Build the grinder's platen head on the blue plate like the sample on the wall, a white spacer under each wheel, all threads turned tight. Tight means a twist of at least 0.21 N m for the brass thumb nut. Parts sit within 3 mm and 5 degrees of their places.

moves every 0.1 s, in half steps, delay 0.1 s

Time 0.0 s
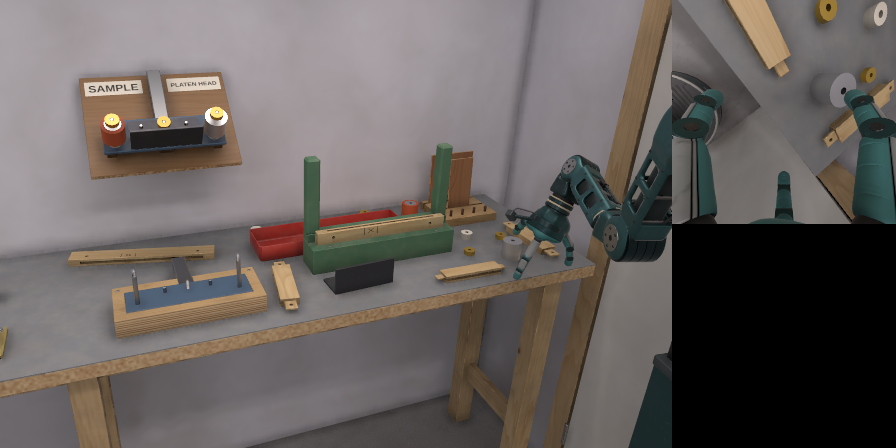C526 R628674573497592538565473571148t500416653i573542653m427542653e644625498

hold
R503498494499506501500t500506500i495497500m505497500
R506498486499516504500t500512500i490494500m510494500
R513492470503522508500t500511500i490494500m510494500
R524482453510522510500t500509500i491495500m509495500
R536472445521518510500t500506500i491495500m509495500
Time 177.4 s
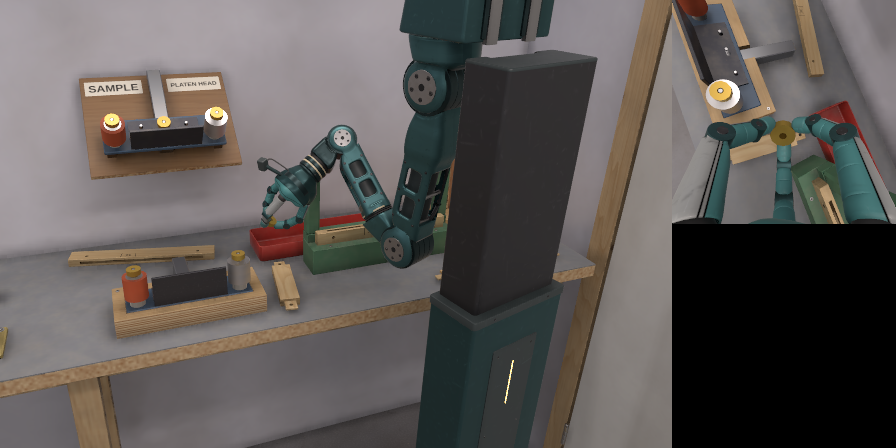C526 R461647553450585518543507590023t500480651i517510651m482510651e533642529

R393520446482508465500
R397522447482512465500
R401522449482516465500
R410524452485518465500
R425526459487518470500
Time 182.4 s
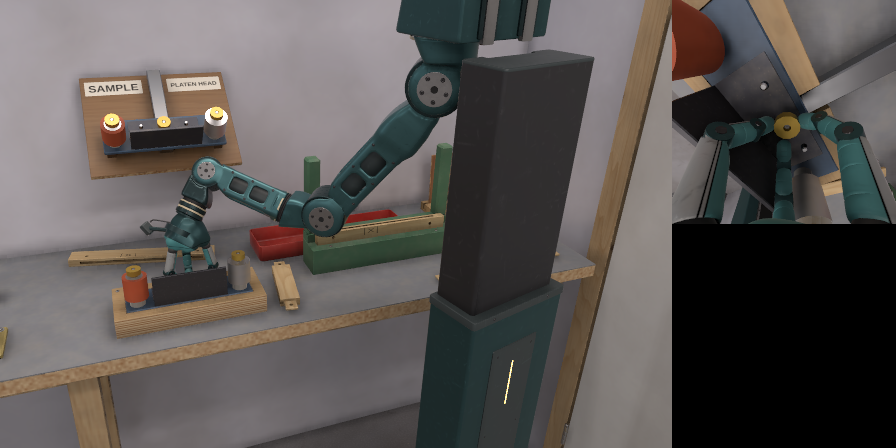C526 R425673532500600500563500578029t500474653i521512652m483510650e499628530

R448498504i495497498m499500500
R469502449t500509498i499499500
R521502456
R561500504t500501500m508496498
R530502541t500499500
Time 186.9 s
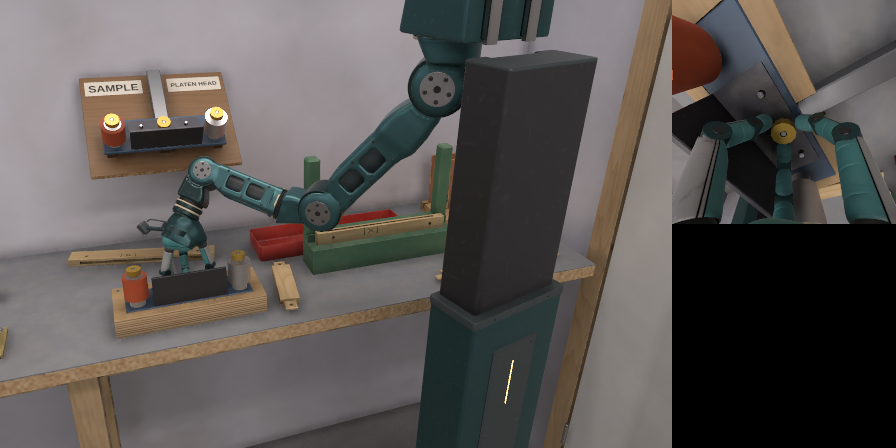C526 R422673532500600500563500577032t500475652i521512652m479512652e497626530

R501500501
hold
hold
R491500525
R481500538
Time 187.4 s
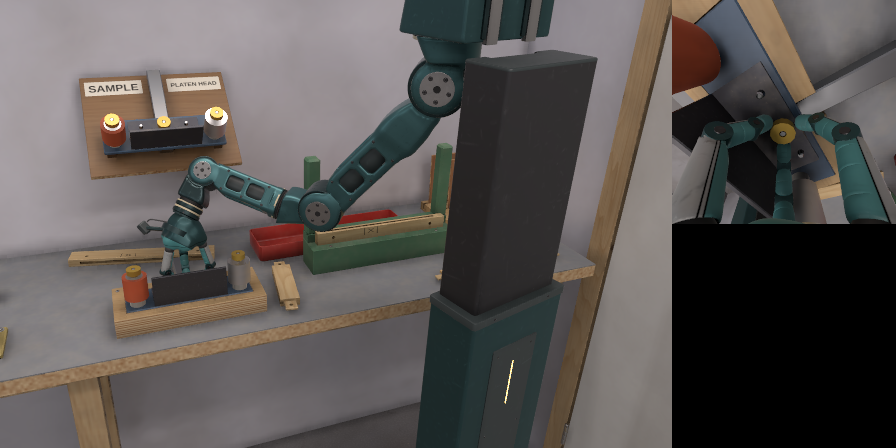C526 R422673534500600500563500578033t500474653i521512652m479512652e496625531

R479500490t500501500
R489500438
R530500451
R562502503m506497499
R524504544m502499500
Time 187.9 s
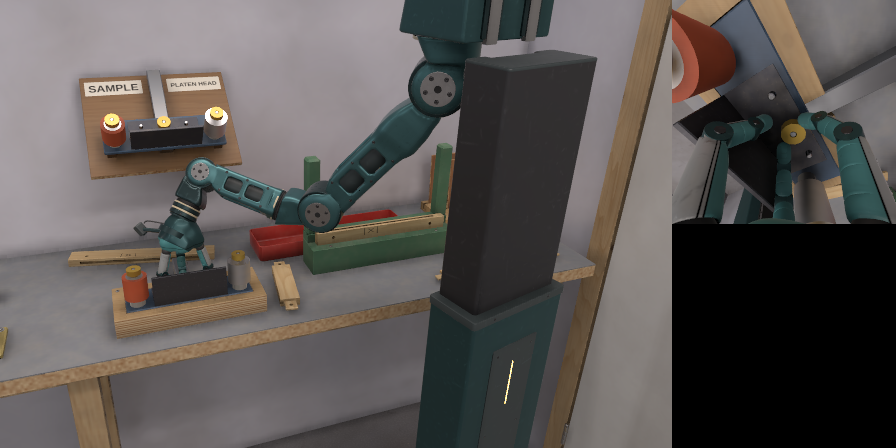C526 R425673531500600501563500577036t500476653i525515654m478513652e500628529

R463500551i495497498
R449502503i498499499
R471504448t500506498
R514502458
R547502499m506497499
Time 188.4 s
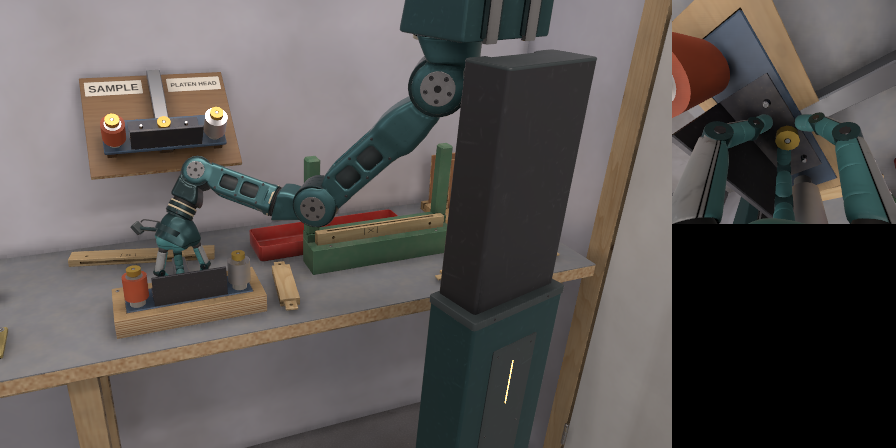C526 R420673530500600500563500578033t500476652i522513652m477513653e496625529

R532502519t500499500m503498499
R497500514m501499500
R483500508i497498499
Rm499501500
Ri500500501
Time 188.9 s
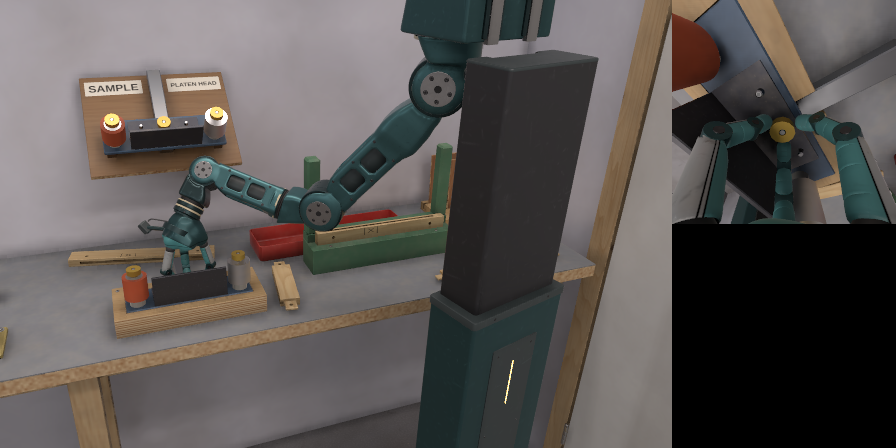C526 R422673533500600500563500577032t500475652i521512652m480512652e497626530

Ri501500500
hold
hold
R500500503496488499500m499501500
R499500501493476499500
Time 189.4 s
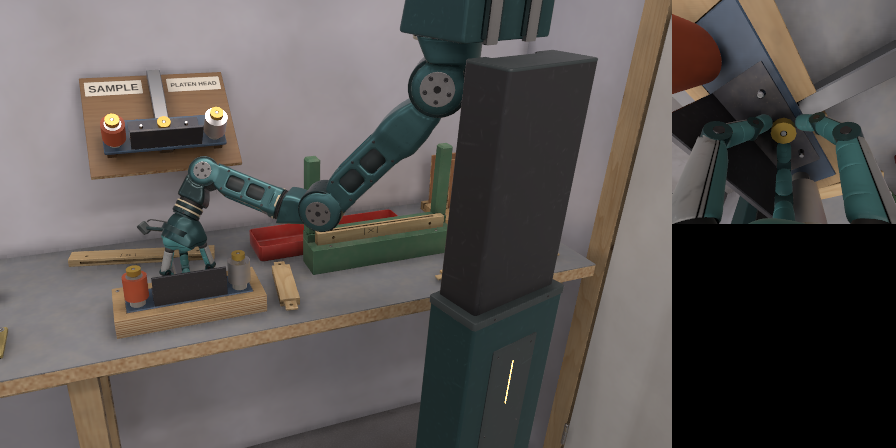C526 R423673533500600499560500580033t500475652i521512652m479512652e496625531

R499498501490472499500
R499498501490472499500
R500496503492474497500
R501498501492476497500
R500498500494484500500
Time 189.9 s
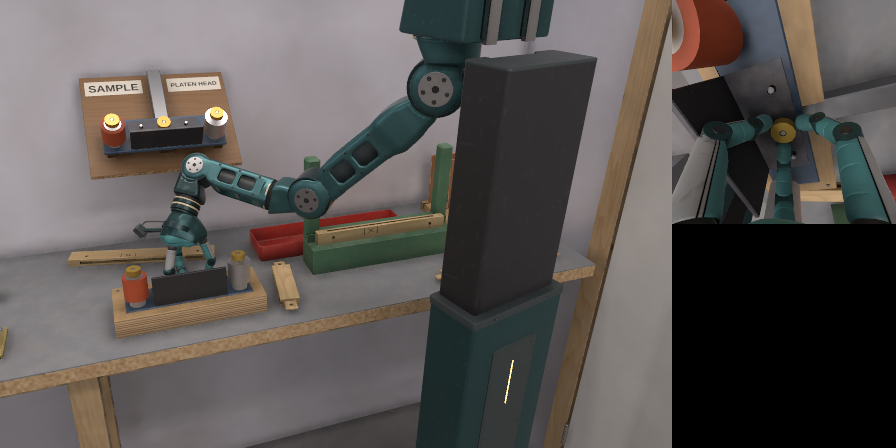C526 R422673533503600491539507592033t500475652i521512652m478513652e490619535

hold
hold
Rt500502500i498499500m502499500
Rt500508500i493496500m506496500
Rt500504500i498499500m503498500
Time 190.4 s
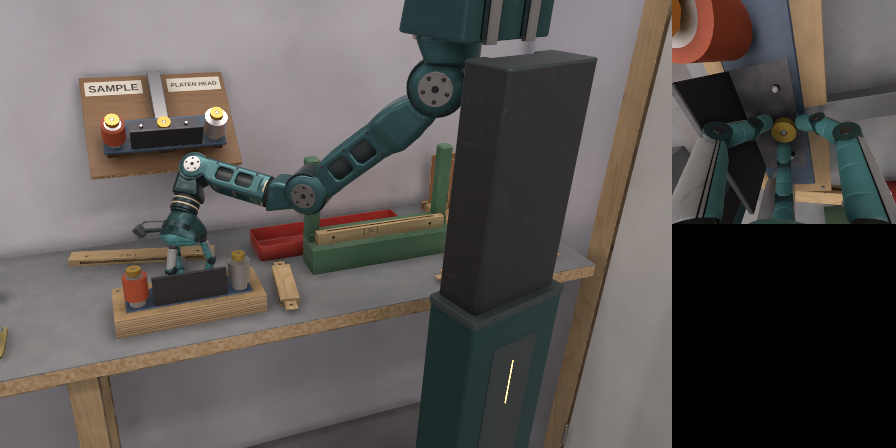C526 R422673533503599490536508593029t500478652i520511652m480512652e490618535

Rt500507497i491495496m509495496
Rt500514493i481489489m516490490
Rt500518490i476486485m522488486
R501500501500502500500
R501500501500514497500m520489488
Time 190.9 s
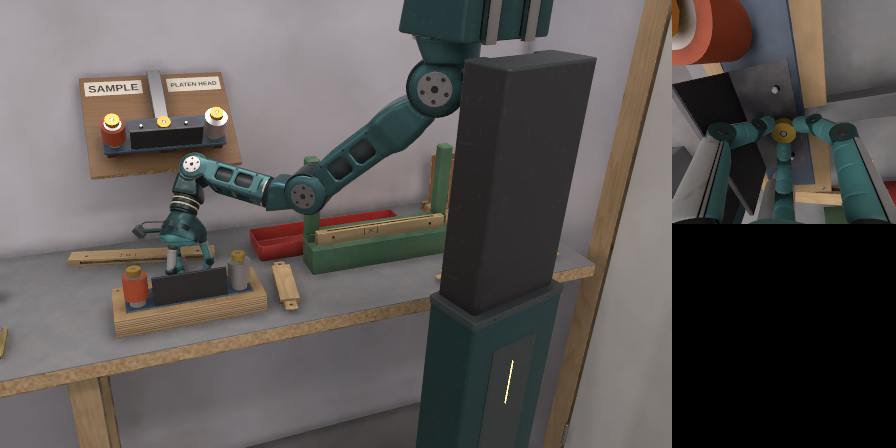C526 R422673533503599490537508593023t500480651i518510651m484509650e490619535

R501498501501526496500i478487486
R503498500501532496500t500518491i477486485m521488487
R501500501501534499500t500521489i473485482m524486484
R501498501501534499500t500523487i471483479m527484481
R503498500501532496500i472484480m526485482
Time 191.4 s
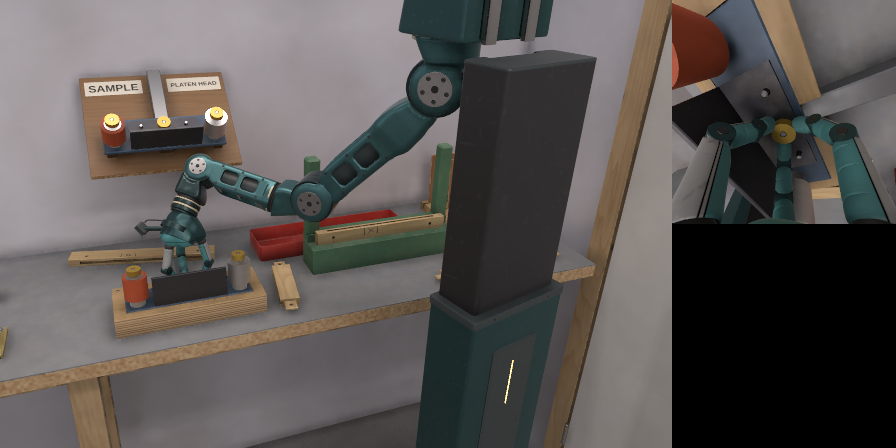C526 R422673533503599491562505579022t500480651i517510651m484509650e494623533

R500498500501532496500i471483479m527484481
R500498500501534496500t500524486i470482478m528484480
R500498500501534499500
R500498500501532499500t500519490i477486485m522487486
R500496500501520499500t500507497i492495496m508495496
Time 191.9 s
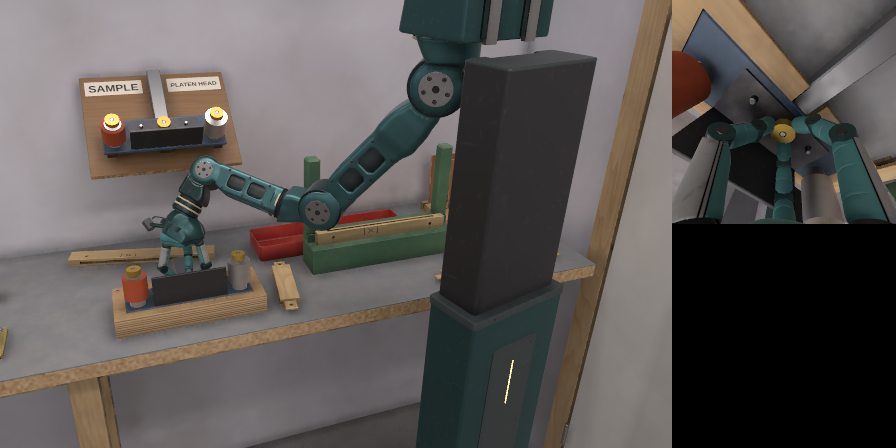C526 R422673533503599490582503557022t500480651i516509651m484509650e498626531

R500496500t500499500i501500500m499500500
R500496500i502501500m499501500
R500496500t500499500i502501500m499501500
R500498500i502501500m499501500
R500500500500496500500t500499499
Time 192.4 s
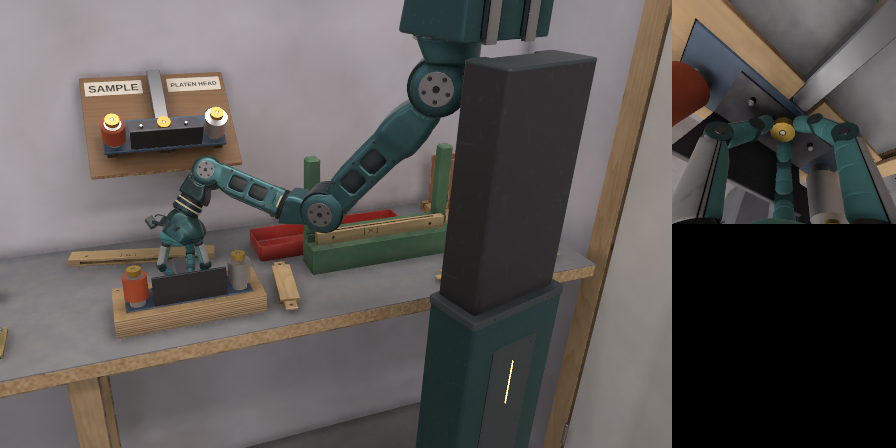C526 R422672533503600491584502554028t500477652i519511651m481511651e498627531

R500502500499478501500
R500504500497456503500
R500502500499446504500t500499500i501501500m498501500
R499500501497446506500t500499501
R500500500497446506500
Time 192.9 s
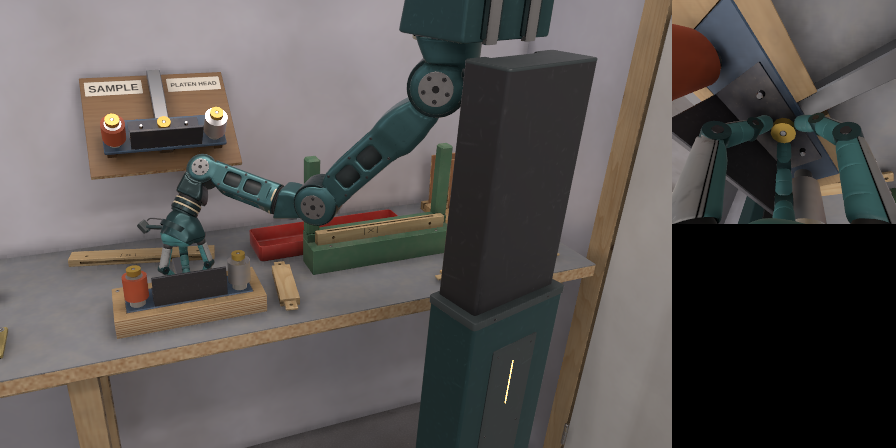C526 R422673533504600491558505581031t500476651i521512651m480512651e493622533

R501500499499450504500t500499501i501501501m498501501
R500498500497468503500t500499501i502501501
Rm498501501
R501500501t500499500
Rt500502500i498499500m502499500
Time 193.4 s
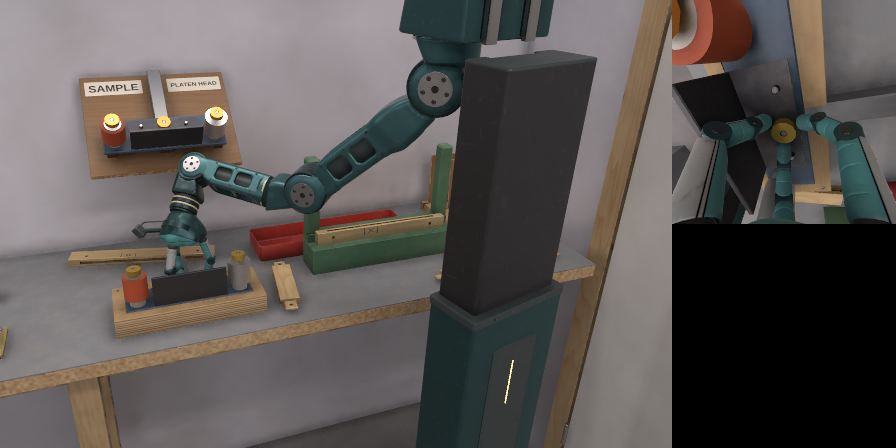C526 R422673533504599490536508593035t500474652i522513652m478513652e490618535

Rt500508500i493496500m507496500
Rt500509500i493496500m507496500
Rt500507497i491495496m509495496
Rt500515491i480488487m519489488
Rt500523486i473484480m528484480
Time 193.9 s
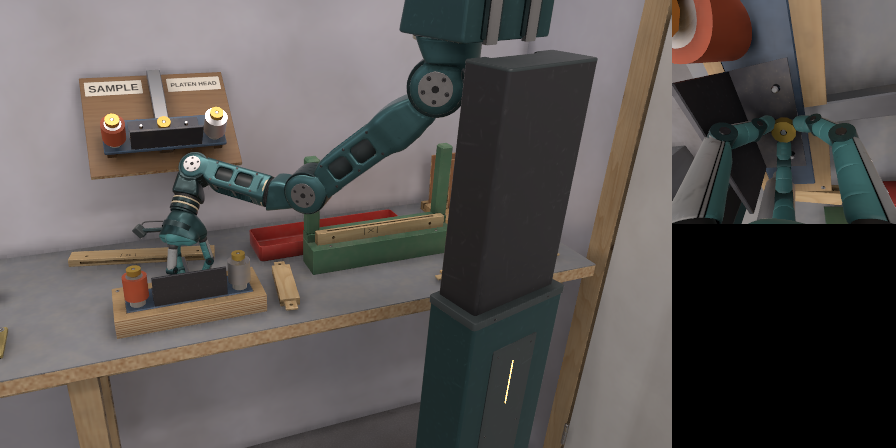C526 R422673533504599490536508593023t500479652i517510651m483510652e490618535

R500498500500502500500t500518491i479488487m521487486
R500498500501514499500
R500498500503526497500
R500498500503532497500t500520489i476486485m524486484
R499498501501534499500t500523488i473484482m527484481
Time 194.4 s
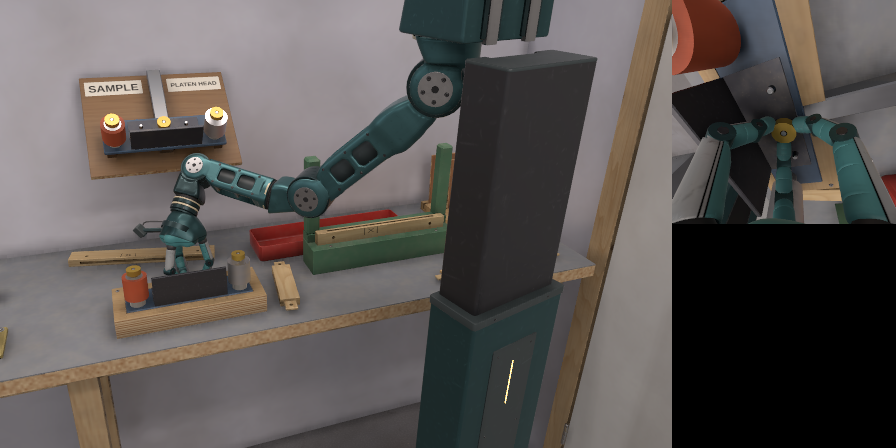C526 R422673532504600491551506586022t500480651i517510651m484509651e492621534

R500498503500534497500t500525486i470482479m529483478
R500498503501534496500t500524486i470482478m529483478
R500498503501534496500
R500498503501534499500
R501498504501536499500
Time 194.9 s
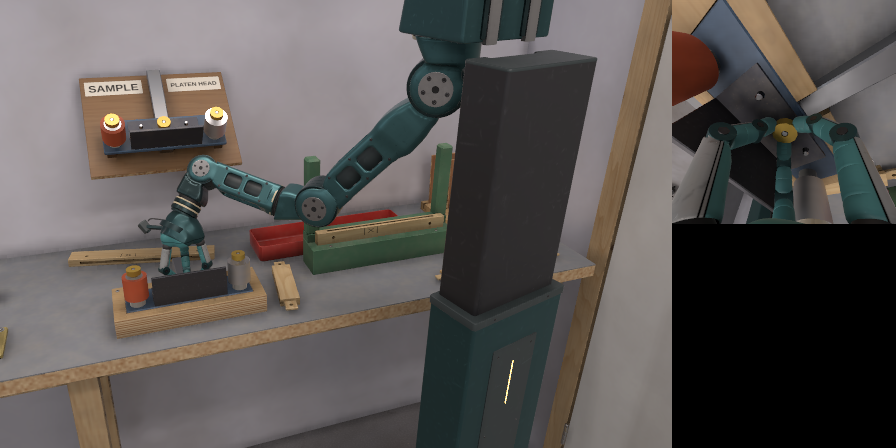C526 R422673532504599491574504567021t500481651i518510651m484509651e496625532

R501498504501534496500t500518491i476486485m523487485
R501496504500522497500t500506497i491495496m508495496
Rt500499500i499500500m499500500
R500496506t500499500i500500499m499501500
R501496504t500499500i501500500m499501500
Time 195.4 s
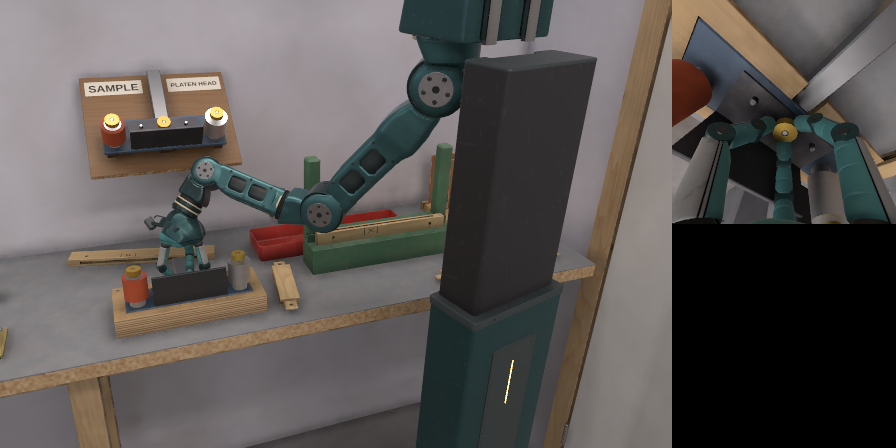C526 R422673532503599490584503555026t500478651i519511652m482510652e498626531

R503498503501502499500t500499499i501501499m499501499
R501502501501498499500i502501500
R500502500499478501500i501501500
R500502500499456504500
R501502501497446506500
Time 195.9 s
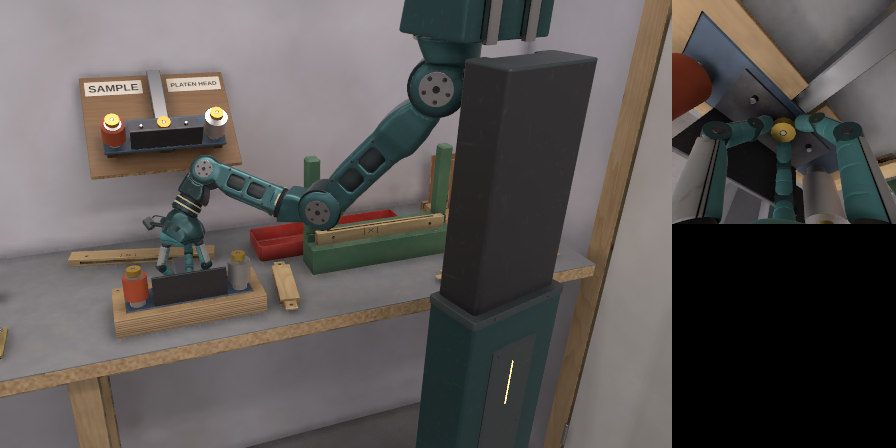C526 R422673533504600491574503567029t500477651i521512651m481511651e496625532

R501500501497444506500
R500500500497444506500
R500500500499448504500
R500498500497470503500t500501500
R500498500499490501500
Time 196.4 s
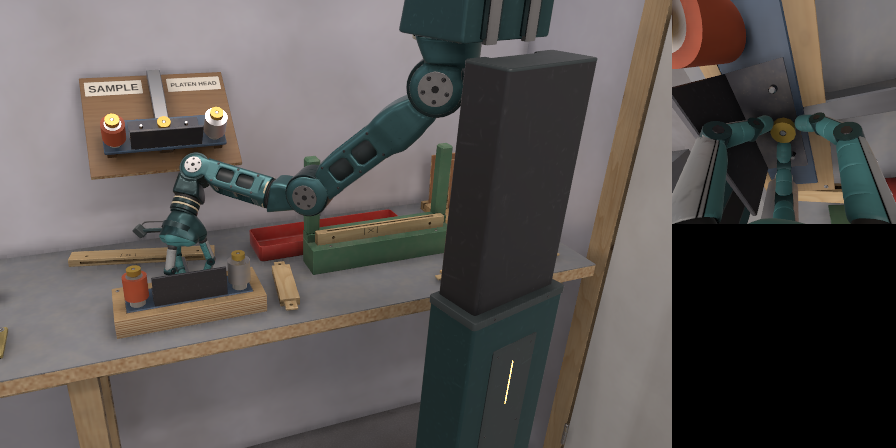C526 R422673533504599490537508593029t500477651i521512651m481511651e490618535

hold
hold
Rt500497502i498499502m501499502
Ri493496502m506496502
Rt500499501i498499500m500500501
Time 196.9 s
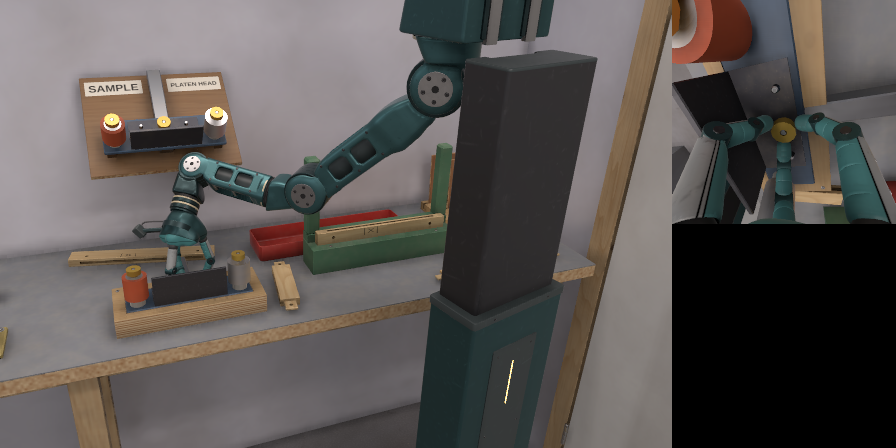C526 R422673533503599490536508593029t500475652i519511653m482510652e490618535

Rt500509497i492495495m507496496
Rt500519492i481489487m519489487
Rt500526486i470483478m529483478
Rt500522489i473485482m525485482
Rt500521489
R501498499501508499500t500523487i471484480m528484480
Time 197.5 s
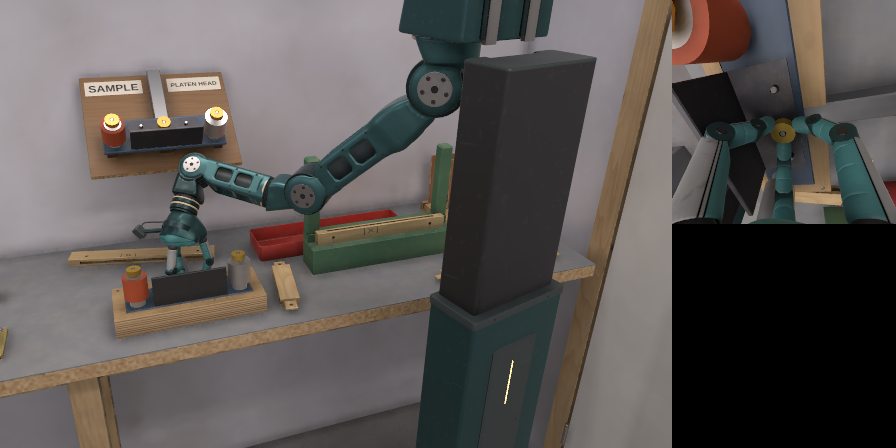C526 R422673533503599490536508593022t500479651i517510651m484509651e490618535

R501498499500520497500t500525486i470483478m529483478
R501498499500530497500
R500498500501532499500
R499498499503534497500
R499498499501534496500i472484480m528484479
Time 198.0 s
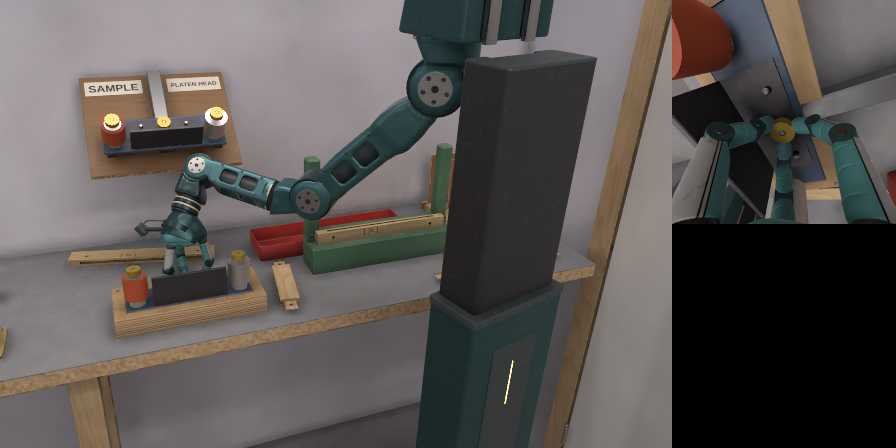C526 R423673533503599490556506583021t500478651i515509650m485509650e494622534

R497498497500530497500
R497498497501522499500
R500500500500494500500
Ri473485481
R499500499500498500500
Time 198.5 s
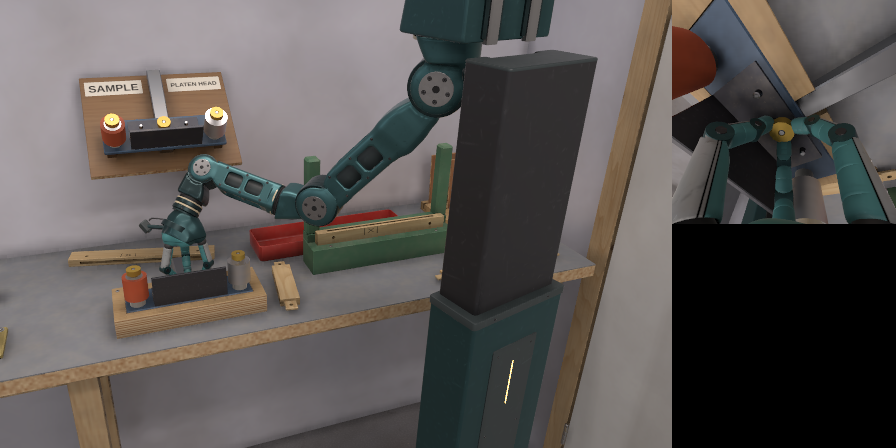C526 R423673533504599490564505577021t500478651i515509650m485508650e494623533

hold
hold
R497498497500512500500
R496498496500524497500
R494498494500528497500
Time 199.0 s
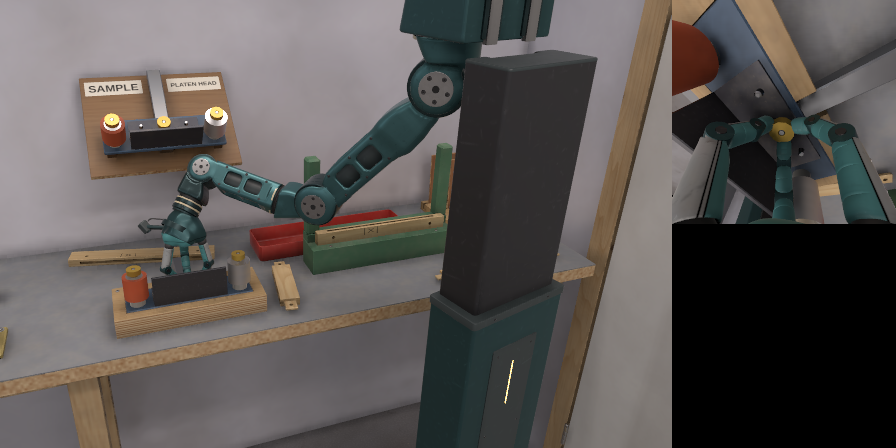C526 R423673533504599490568505573021t500478651i515509650m485508650e496624532

R496498496501530499500
R496498496501530499500
R494498497500528497500t500527485i474484482m527483480
R494498497500520497500
Rt500519490i477486487m521487486
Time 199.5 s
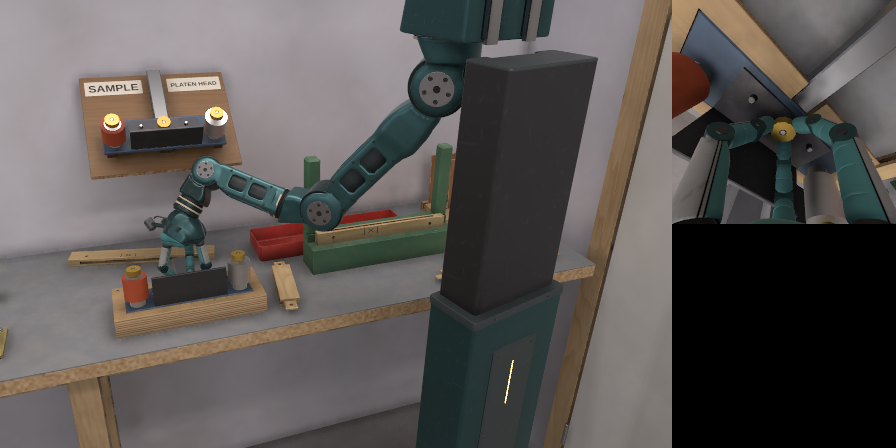C526 R423673532504599490583502556021t500480651i518510651m485508650e498626531

R497496503t500505497i491494496m507495496
Rt500498500i499499499m499500500
R497496503t500497500i499500499m499501500
Rt500497500i500500499m499500499
R500498500t500497500i501500499m500500499
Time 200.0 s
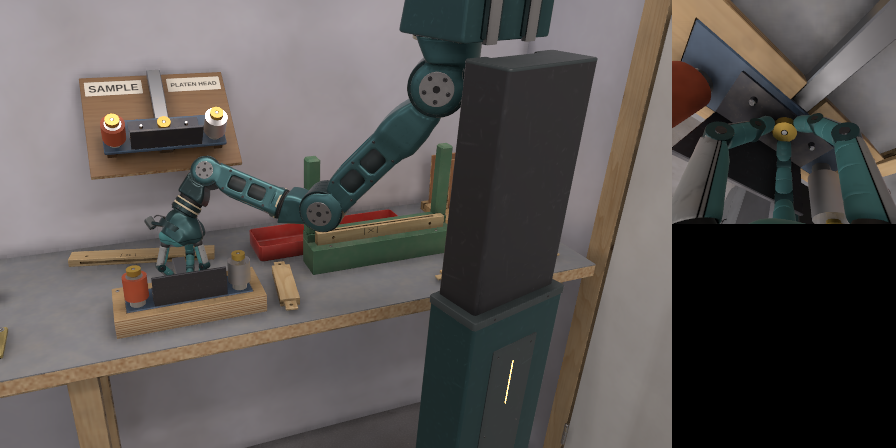C526 R422672532504599490584502554027t500477651i519511651m482510651e498626531

Ri501501500m500500499
R500496500t500499500
R500474500
R500448500
R501432499501500501500t500499501i501501501m497502501
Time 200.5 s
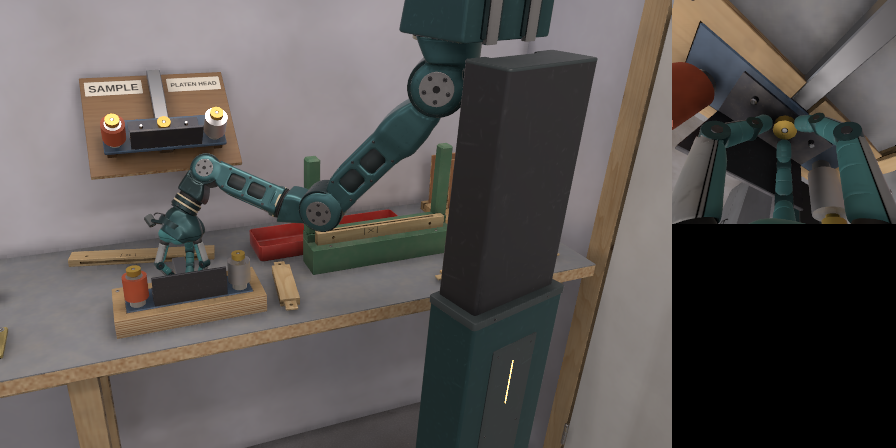C526 R422668532504599490585502553029t500475651i520512651m482510650e497625531

R503426500503502506500t500496501i505503501m493504501
R506426497508506520500t500490501i510506501m488507502
R513432496513508535500t500485501i514508501m485508501
R525442494511512542500t500483501i516509501m484509501
R537452494508516545500t500485500i514508500m486508500
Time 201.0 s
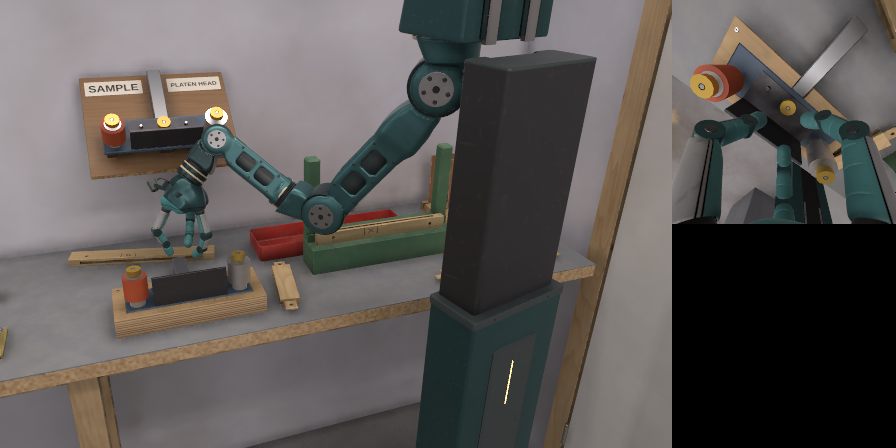C526 R423649532484599497585515550057t500462653i532518652m469518652e504631528

R544462496505514551500
R547468496505512554500i505503500m495503500
R544472496505510551500
R538476496505506545500t500499500
R528484497504504535500
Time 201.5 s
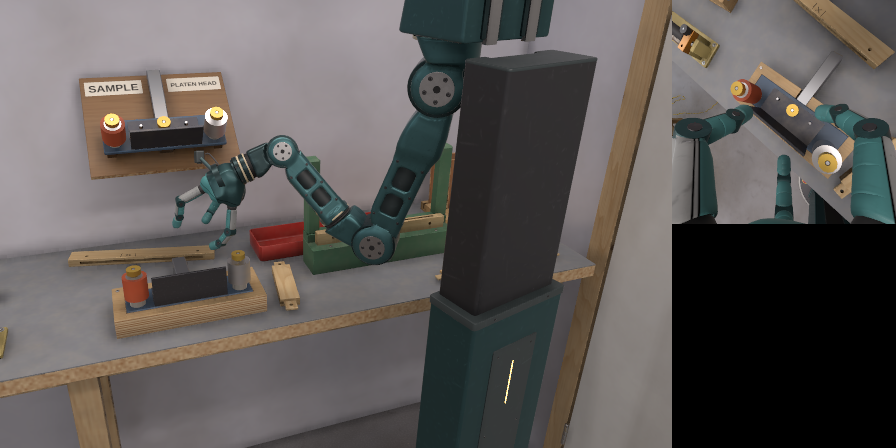C526 R434639531441581506575551542083t500450652i543525653m457525652e533643521

R518490499503504523500
R508494500501502513500
R503500500
hold
R500500500
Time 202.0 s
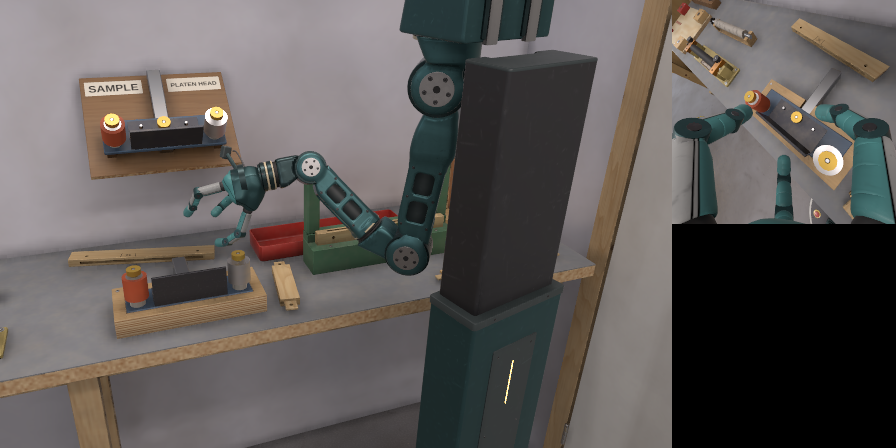C526 R437636530430571509567561542083t500450652i543525653m457525652e542644519

hold
hold
R499500499
hold
hold
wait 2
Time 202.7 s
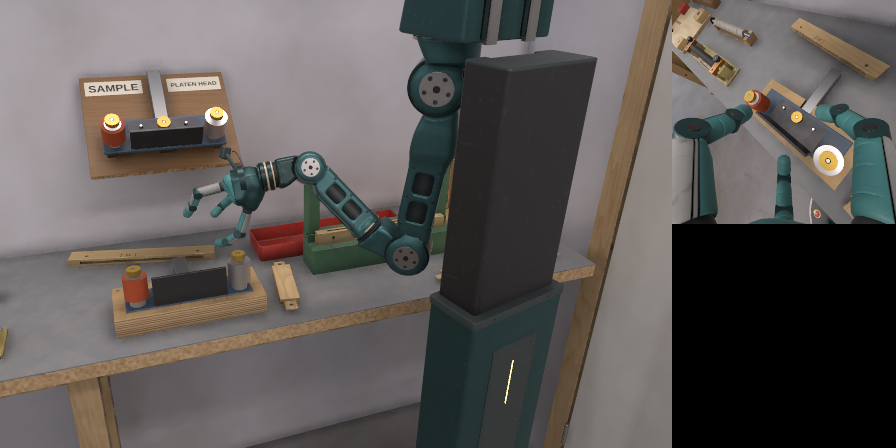C526 R437636530430571509567561542083t500450652i543525653m457525652e541644519

hold
hold
hold
hold
hold
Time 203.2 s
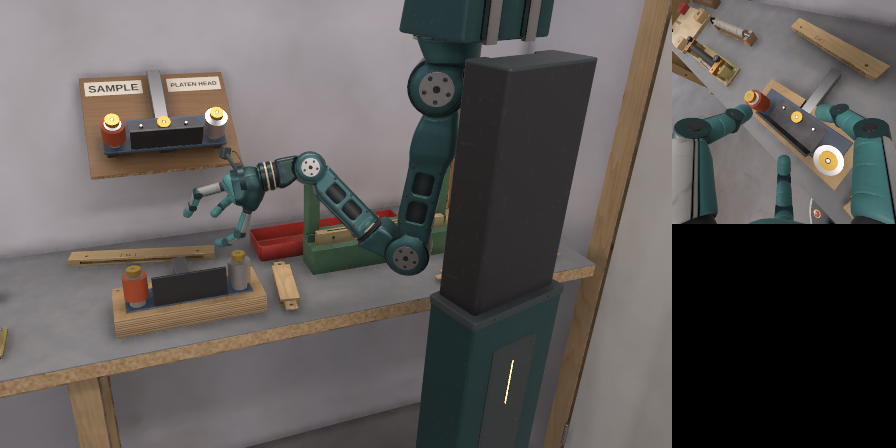C526 R437636530430571509567561542083t500450652i543525653m457525652e541644519

done
